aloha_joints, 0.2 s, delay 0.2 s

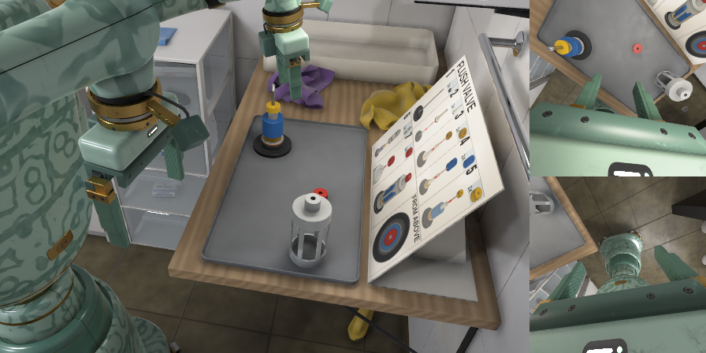R joints 131 21 -96 103 -94 108 -134, 409 -45 1123, 0 0 -100, 0 -100 0, 110. L joints 93 72 -63 116 143 -139 135, 434 383 1057, 10 9 -99, 65 -76 -1, 52. Torso joints 288. Base. Camera 683 -359 1503, -28 70 -65, 93 38 0
[1.619, 1.265, -1.107, 2.018, 2.488, -2.428, 2.352, 0.47, 2.292, 0.362, -1.682, 1.804, -1.643, 1.877, -2.336, 1.00, 0.288, 0.000, 0.000, 0.000]

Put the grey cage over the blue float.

[1.544, 0.992, -1.153, 1.976, 2.238, -2.337, 2.413, 0.47, 2.292, 0.363, -1.682, 1.805, -1.642, 1.877, -2.335, 1.00, 0.288, 0.000, 0.000, 0.000]
